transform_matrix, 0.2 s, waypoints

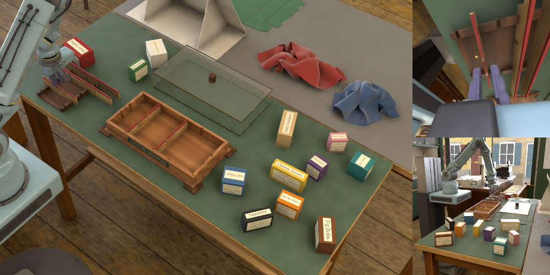R 417 161 68, 0 0 -100, 100 -2 0, 16. Base. Camera -273 -897 1219, 53 37 -76, 60 -80 3
matrix: 0.018 1.000 0.003 0.417 1.000 -0.018 -0.003 0.161 -0.003 0.003 -1.000 0.068; gripper: 0.016
base: 0.000 0.000 0.000

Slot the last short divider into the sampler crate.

matrix: 0.019 1.000 0.003 0.419 1.000 -0.019 -0.002 0.160 -0.002 0.003 -1.000 0.060
